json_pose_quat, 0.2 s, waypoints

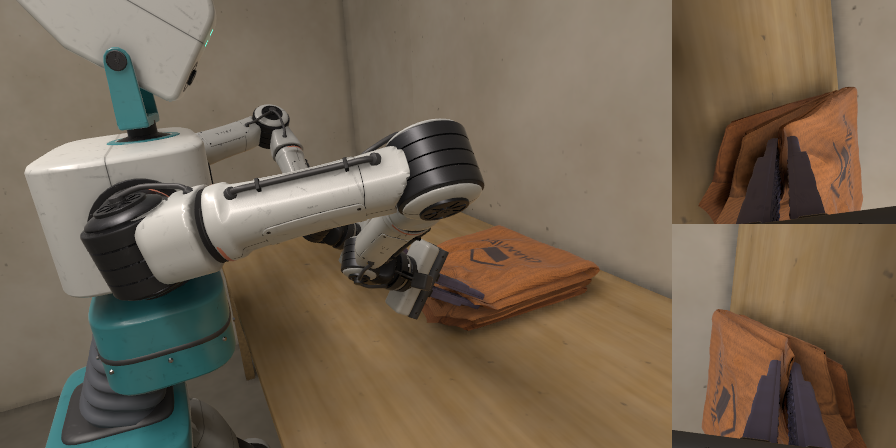R 569 -113 854, 85 0 -53, -53 0 -85, 8. L 569 103 855, 85 -1 -53, 53 0 85, 8. Base. Camera 91 -731 1284, 32 89 -32, 92 -37 -10
{"right": {"position": [0.569, -0.113, 0.854], "rotation": [0.341, -0.619, 0.619, -0.342], "gripper": 0.008}, "left": {"position": [0.569, 0.103, 0.855], "rotation": [0.345, 0.619, 0.617, 0.341], "gripper": 0.008}, "base": [0.000, 0.000, 0.000]}

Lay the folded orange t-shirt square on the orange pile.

{"right": {"position": [0.573, -0.114, 0.862], "rotation": [0.342, -0.620, 0.616, -0.345], "gripper": 0.036}, "left": {"position": [0.573, 0.103, 0.861], "rotation": [0.347, 0.616, 0.618, 0.343], "gripper": 0.036}}
